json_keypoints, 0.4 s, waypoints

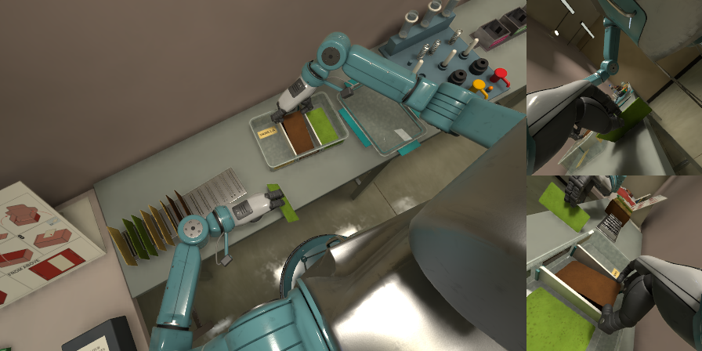R 513 -11 44, 0 -2 -100, 3 100 -2, 32, tips 16 14 109, 15 80 109, 6 44 66. L 302 131 47, 7 -64 -76, -4 76 -64, 0, tips 15 -40 124, 21 -54 125, 4 -54 125. Base. Camera 134 204 786, 32 -9 -94, -40 -91 -5
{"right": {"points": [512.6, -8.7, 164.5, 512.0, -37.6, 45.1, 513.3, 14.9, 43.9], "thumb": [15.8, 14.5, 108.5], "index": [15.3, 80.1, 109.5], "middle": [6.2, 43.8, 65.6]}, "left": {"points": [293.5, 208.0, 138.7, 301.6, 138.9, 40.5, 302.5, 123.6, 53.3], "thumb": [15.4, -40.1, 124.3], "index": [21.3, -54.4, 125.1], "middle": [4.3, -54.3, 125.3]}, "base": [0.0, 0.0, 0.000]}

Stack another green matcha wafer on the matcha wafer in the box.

{"right": {"points": [512.9, -8.9, 164.8, 512.2, -39.0, 45.5, 513.6, 15.8, 44.2], "thumb": [15.6, 12.5, 110.5], "index": [15.5, 82.2, 111.5], "middle": [6.2, 43.8, 65.5]}, "left": {"points": [293.2, 209.0, 137.7, 301.3, 140.6, 38.8, 302.3, 123.8, 53.0], "thumb": [15.5, -39.0, 124.3], "index": [21.4, -56.5, 125.3], "middle": [4.3, -56.3, 125.4]}, "base": [-0.2, -0.1, 0.000]}
